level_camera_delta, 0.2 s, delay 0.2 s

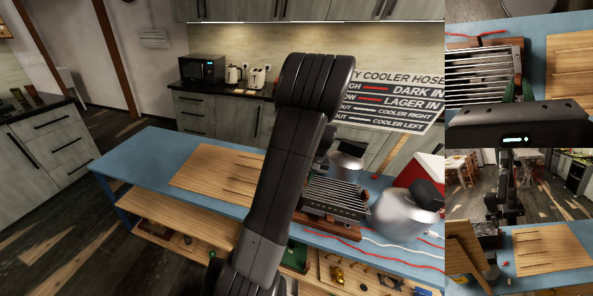R 349 532 504, 0 100 -1, -94 0 35, 14. Base. Camera 1517, 0 58 81, 100 0 0

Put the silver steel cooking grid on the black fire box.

R500501500500500500536 B500500500
